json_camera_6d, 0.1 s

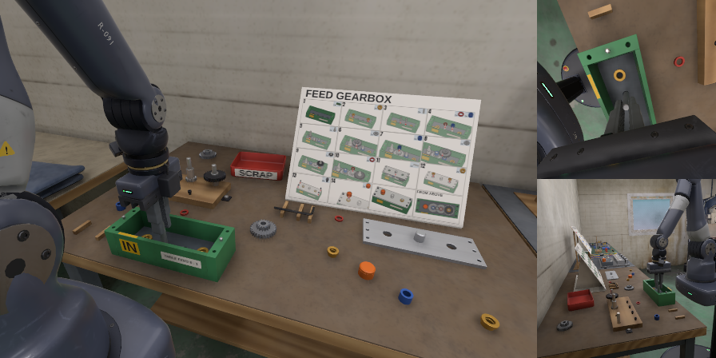R -204 87 516, -2 87 48, 27 -46 84, 11. Base. Camera 394, 2 -88 -48
{"arm": {"position": [-0.204, 0.087, 0.516], "rotation": [-0.962, -0.152, 0.228, 0.273, -0.461, 0.845], "gripper": 0.011}, "base": [0.000, 0.000, 0.000]}

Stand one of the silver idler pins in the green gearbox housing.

{"arm": {"position": [-0.205, 0.096, 0.520], "rotation": [-0.962, -0.153, 0.228, 0.273, -0.462, 0.844], "gripper": 0.000}, "base": [0.000, 0.000, 0.000]}
